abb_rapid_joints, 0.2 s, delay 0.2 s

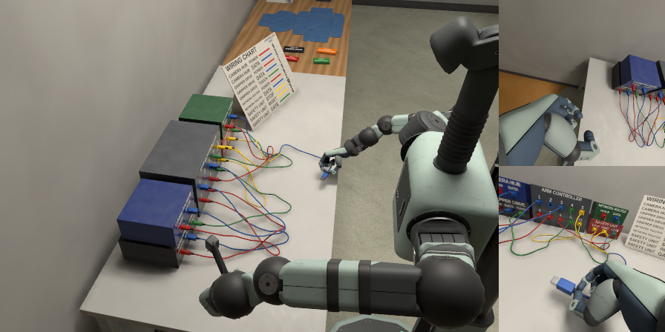R joints 115 130 43 115 30 -2 -79, 310 -414 839, 20 53 -82, 93 -36 0, 0, tips 14 30 91, 16 44 92, 6 38 53, -8 36 47. L joints 167 46 1 97 21 -52 23, 476 316 1151, -11 -84 -53, -64 -35 69, 15, tips 14 -20 91, 14 -59 92, 5 -37 62, -8 -34 55. Torso joints 763. Base. Camera 317 783 1867, 18 -74 -65, -98 -22 -1
T_ROB_R: MoveAbsJ [115.4,130.2,43.0,114.9,30.4,-2.2,-78.7], vmax, fine, tool0;
T_ROB_R: g_MoveTo 0.0;
T_ROB_R: Set_thumb [14.2,30.4,90.6];
T_ROB_R: Set_index [15.9,44.3,92.2];
T_ROB_R: Set_middle [5.8,37.8,53.0];
T_ROB_R: Set_ring [-8.4,36.2,46.8];
T_ROB_L: MoveAbsJ [167.4,46.1,0.6,97.1,21.2,-52.0,22.9], vmax, fine, tool0;
T_ROB_L: g_MoveTo 15.0;
T_ROB_L: Set_thumb [14.3,-20.1,90.6];
T_ROB_L: Set_index [14.1,-58.6,91.6];
T_ROB_L: Set_middle [5.4,-36.8,62.2];
T_ROB_L: Set_ring [-8.2,-33.8,55.4];
Set_torso [763.3];
Set_base [0.0,0.0,0.0];

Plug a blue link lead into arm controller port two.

T_ROB_R: MoveAbsJ [115.9,130.1,41.9,114.2,29.8,-2.3,-79.3], vmax, fine, tool0;
T_ROB_R: Set_thumb [14.8,36.1,88.1];
T_ROB_R: Set_index [16.6,38.5,88.7];
T_ROB_R: Set_middle [5.8,37.6,53.4];
T_ROB_R: Set_ring [-8.4,36.3,46.7];
T_ROB_L: g_MoveTo 15.6;
T_ROB_L: Set_thumb [14.1,-19.6,90.4];
T_ROB_L: Set_middle [4.7,-36.7,62.6];
T_ROB_L: Set_ring [-8.3,-33.3,55.6];
